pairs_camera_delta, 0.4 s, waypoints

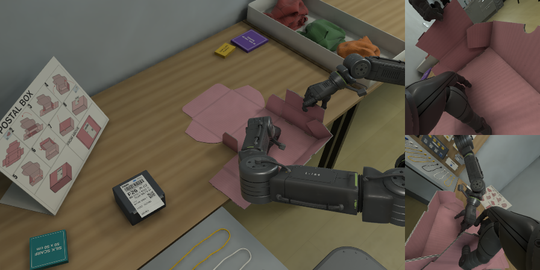R 363 -78 1346, -27 72 65, -89 7 -45, 29, tips 14 9 91, 13 65 91, 5 37 62, -8 35 56, -18 33 51. L 239 39 1402, 0 66 75, -54 63 -56, 58, tips 12 10 103, 13 -85 105, 5 -36 62, -8 -33 56, -18 -33 50. Base. Camera 1076, 1 -67 -74

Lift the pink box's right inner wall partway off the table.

R: position x=-3 y=-19 z=-11 rotation rx=-0.7 ry=-1.5 rz=-0.9 grip=-7 thumb thumb_x=+1 thumb_y=+7 thumb_z=-3 index index_x=+0 index_y=+0 index_z=+0 middle middle_x=+0 middle_y=+0 middle_z=+0 ring ring_x=-1 ring_y=-1 ring_z=-1 little little_x=+0 little_y=+0 little_z=+0 | L: position x=+0 y=+7 z=+4 rotation rx=-0.9 ry=+0.0 rz=+0.5 grip=-15 thumb thumb_x=-1 thumb_y=-4 thumb_z=+1 index index_x=+3 index_y=+9 index_z=+2 ring ring_x=+0 ring_y=+0 ring_z=+0 little little_x=+1 little_y=+0 little_z=+0 | base forward=+0 left=+0 turn_left=+0.0
